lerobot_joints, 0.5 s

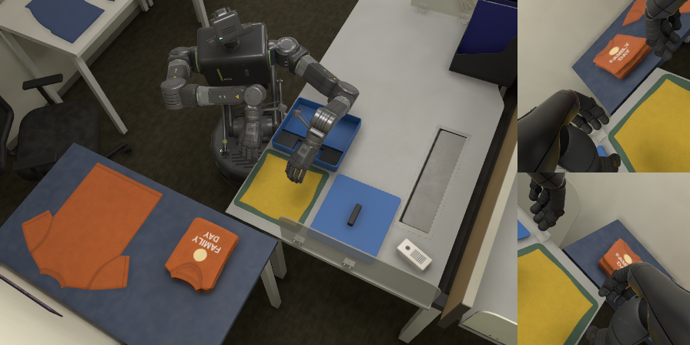R joints 130 -3 -89 78 73 -98 92, 564 97 204, 6 -2 -100, 97 -25 7, 44, tips 15 18 125, 21 76 125, 4 76 125, -12 77 122, -27 79 109. L joints 102 42 -50 74 87 -86 -15, 651 244 205, 5 -5 -100, -71 70 -7, 43, tips 15 -18 124, 21 -76 125, 4 -76 125, -12 -77 122, -27 -79 109. Torso joints 118. Base. Camera 1445 259 1561, -50 -10 -86, 0 99 -11
{"right_j1.pos": 130.0, "right_j2.pos": -3.2, "right_j3.pos": -89.1, "right_j4.pos": 77.8, "right_j5.pos": 72.8, "right_j6.pos": -97.8, "right_j7.pos": 92.3, "right_grip.pos": 45, "right_thumb_x.pos": 14.9, "right_thumb_y.pos": 17.7, "right_thumb_z.pos": 124.6, "right_index_x.pos": 21.0, "right_index_y.pos": 76.2, "right_index_z.pos": 125.2, "right_middle_x.pos": 4.1, "right_middle_y.pos": 76.3, "right_middle_z.pos": 125.4, "right_ring_x.pos": -12.4, "right_ring_y.pos": 76.8, "right_ring_z.pos": 121.8, "right_little_x.pos": -27.4, "right_little_y.pos": 79.0, "right_little_z.pos": 109.0, "left_j1.pos": 102.1, "left_j2.pos": 41.9, "left_j3.pos": -49.5, "left_j4.pos": 74.2, "left_j5.pos": 86.7, "left_j6.pos": -85.8, "left_j7.pos": -14.9, "left_grip.pos": 45, "left_thumb_x.pos": 14.7, "left_thumb_y.pos": -17.8, "left_thumb_z.pos": 124.2, "left_index_x.pos": 21.0, "left_index_y.pos": -75.8, "left_index_z.pos": 125.1, "left_middle_x.pos": 4.1, "left_middle_y.pos": -75.9, "left_middle_z.pos": 125.3, "left_ring_x.pos": -12.4, "left_ring_y.pos": -76.9, "left_ring_z.pos": 121.7, "left_little_x.pos": -27.4, "left_little_y.pos": -79.0, "left_little_z.pos": 109.1, "t1.pos": 117.8, "forward.pos": 0.0, "left.pos": 0.0, "turn_left.pos": 0.0}

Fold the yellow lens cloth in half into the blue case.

{"right_j1.pos": 124.0, "right_j2.pos": -3.3, "right_j3.pos": -93.3, "right_j4.pos": 82.2, "right_j5.pos": 68.2, "right_j6.pos": -94.8, "right_j7.pos": 98.3, "right_grip.pos": 45, "right_thumb_x.pos": 14.5, "right_thumb_y.pos": 17.5, "right_thumb_z.pos": 124.3, "right_index_x.pos": 21.0, "right_index_y.pos": 76.6, "right_index_z.pos": 125.2, "right_middle_x.pos": 4.0, "right_middle_y.pos": 76.2, "right_middle_z.pos": 125.4, "right_ring_x.pos": -12.5, "right_ring_y.pos": 76.6, "right_ring_z.pos": 121.7, "right_little_x.pos": -27.3, "right_little_y.pos": 78.8, "right_little_z.pos": 109.1, "left_j1.pos": 92.9, "left_j2.pos": 45.4, "left_j3.pos": -49.2, "left_j4.pos": 79.9, "left_j5.pos": 85.4, "left_j6.pos": -79.3, "left_j7.pos": -15.7, "left_grip.pos": 45, "left_thumb_x.pos": 14.7, "left_thumb_y.pos": -17.5, "left_thumb_z.pos": 124.3, "left_index_x.pos": 20.9, "left_index_y.pos": -75.6, "left_index_z.pos": 125.2, "left_middle_x.pos": 4.1, "left_middle_y.pos": -75.8, "left_middle_z.pos": 125.4, "left_ring_x.pos": -12.4, "left_ring_y.pos": -76.7, "left_ring_z.pos": 121.6, "left_little_x.pos": -27.4, "left_little_y.pos": -79.1, "left_little_z.pos": 109.2, "t1.pos": 118.0, "forward.pos": 0.0, "left.pos": 0.0, "turn_left.pos": 0.0}
